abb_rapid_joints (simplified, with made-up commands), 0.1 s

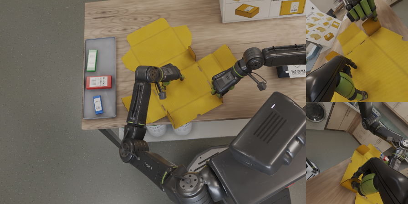R joints 59 56 -73 124 91 -51 -30, 335 -87 921, 0 13 -99, 3 99 13, 0, tips 16 36 124, 23 49 125, 6 44 73, -10 40 64, -21 39 58. L joints 51 23 -50 82 78 -78 -50, 494 48 877, 1 0 -100, 1 100 0, 49, tips 15 -4 125, 15 -91 126, 6 -44 71, -10 -41 63, -21 -40 57. Torso joints 437. Base. Camera 9 262 2179, 33 -7 -94, -47 -88 -10
T_ROB_R: MoveAbsJ [58.8,56.5,-73.4,124.4,91.3,-50.9,-30.0], v10, fine, tool0;
T_ROB_R: g_MoveTo 0.0;
T_ROB_R: Set_thumb [15.9,35.9,124.0];
T_ROB_R: Set_index [22.7,48.5,124.9];
T_ROB_R: Set_middle [6.2,43.7,72.7];
T_ROB_R: Set_ring [-10.3,40.2,64.2];
T_ROB_R: Set_little [-21.3,39.2,58.4];
T_ROB_L: MoveAbsJ [51.0,23.1,-49.6,81.5,78.2,-78.1,-49.7], v10, fine, tool0;
T_ROB_L: g_MoveTo 48.7;
T_ROB_L: Set_thumb [15.2,-3.6,125.3];
T_ROB_L: Set_index [15.3,-91.0,126.2];
T_ROB_L: Set_middle [6.1,-43.6,70.7];
T_ROB_L: Set_ring [-9.8,-40.7,62.7];
T_ROB_L: Set_little [-21.2,-39.6,56.8];
Set_torso [437.3];
Set_base [0.0,0.0,0.0];

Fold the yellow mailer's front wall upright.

T_ROB_R: MoveAbsJ [58.8,56.7,-73.2,124.2,91.9,-51.1,-30.6], v10, fine, tool0;
T_ROB_R: Set_thumb [19.8,71.0,105.5];
T_ROB_R: Set_index [24.3,14.7,102.9];
T_ROB_R: Set_middle [6.2,43.7,69.8];
T_ROB_R: Set_ring [-10.3,40.2,61.3];
T_ROB_R: Set_little [-20.1,39.2,56.1];
T_ROB_L: MoveAbsJ [50.1,23.1,-50.1,80.6,77.6,-77.6,-50.6], v80, fine, tool0;
T_ROB_L: g_MoveTo 55.1;
T_ROB_L: Set_thumb [15.1,1.3,124.3];
T_ROB_L: Set_index [15.2,-94.5,125.5];
T_ROB_L: Set_middle [6.1,-43.3,72.0];
T_ROB_L: Set_ring [-9.8,-40.9,63.4];
T_ROB_L: Set_little [-21.0,-39.6,56.8];
Set_base [0.1,0.0,0.0];
